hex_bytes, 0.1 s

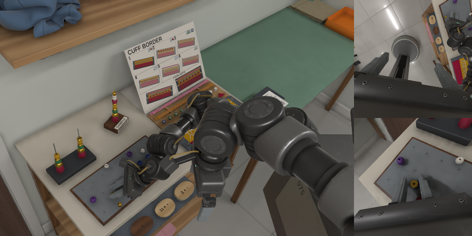R -106 1028 581, -70 71 -5, -7 0 100, 27. L 121 614 360, 0 100 0, -9 0 100, 110. Base. Camera 1060, 9 73 68, 99 -12 0

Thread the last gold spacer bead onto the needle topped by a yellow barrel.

7F8804808800800800C0E800800800800800800000800800800
